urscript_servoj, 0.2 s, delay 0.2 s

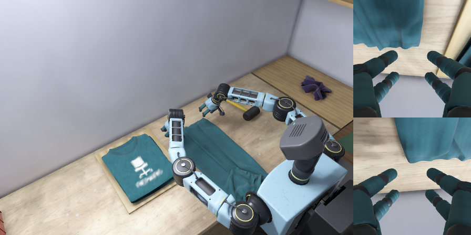R joints 94 17 -96 49 -94 63 124, 714 -128 966, 44 10 -89, -4 99 10, 41, tips 18 -29 131, 19 28 131, -19 29 131, -19 -28 131. L joints 90 16 -86 49 -101 68 123, 707 119 966, 42 -11 -90, 4 99 -10, 41, tips 19 29 131, 19 -28 131, -19 -28 131, -19 28 131. Torso joints 663. Base. Camera -155 610 2049, 60 -37 -71, -56 -83 -5
servoj([1.6390, 0.2935, -1.6693, 0.8595, -1.6400, 1.1049, 2.1610]) # right
rq_move(162) # right
set_thumb([0.018, -0.029, 0.131]) # right
set_index([0.019, 0.028, 0.131]) # right
set_middle([-0.019, 0.029, 0.131]) # right
set_ring([-0.019, -0.028, 0.131]) # right
servoj([1.5689, 0.2838, -1.4993, 0.8621, -1.7641, 1.1952, 2.1499]) # left
rq_move(162) # left
set_thumb([0.019, 0.029, 0.131]) # left
set_index([0.019, -0.028, 0.131]) # left
set_middle([-0.019, -0.028, 0.131]) # left
set_ring([-0.019, 0.028, 0.131]) # left
set_torso([0.663])
set_base([0.000, 0.000, 0.0000])

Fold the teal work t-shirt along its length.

servoj([1.6381, 0.3001, -1.6719, 0.8740, -1.6473, 1.0985, 2.2165]) # right
servoj([1.5677, 0.2867, -1.4996, 0.8671, -1.7693, 1.1947, 2.1978]) # left
set_thumb([0.019, 0.028, 0.131]) # left
set_base([0.000, 0.000, -0.0001])
